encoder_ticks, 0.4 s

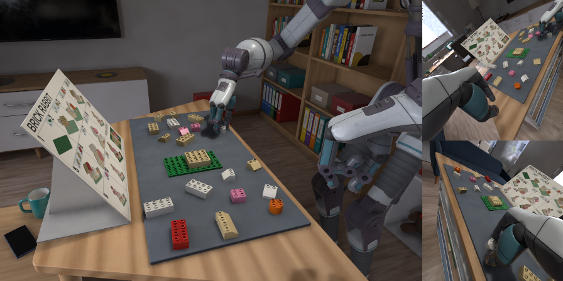R joints 20 50 -23 124 44 -56 2, 519 -214 32, 2 2 -100, 78 62 3, 25, tips 21 26 153, 22 89 155, 9 54 93. L joints 51 90 -52 130 65 -37 16, 510 353 179, 0 0 -100, -85 53 0, 3, tips 21 -41 153, 24 -75 155, 8 -54 93. Torso joints 486. Camera 864 662 471, -29 -84 -47, -95 32 1
2280,2621,1791,3463,2544,1406,2068,25,21,26,153,22,89,155,9,54,93,2632,3073,1462,3528,2791,1629,2232,3,21,-41,153,24,-75,155,8,-54,93,486

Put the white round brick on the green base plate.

2280,2621,1791,3464,2544,1406,2068,14,21,33,153,23,80,155,9,54,93,2632,3073,1462,3528,2791,1629,2233,4,22,-41,154,23,-76,155,8,-54,93,486
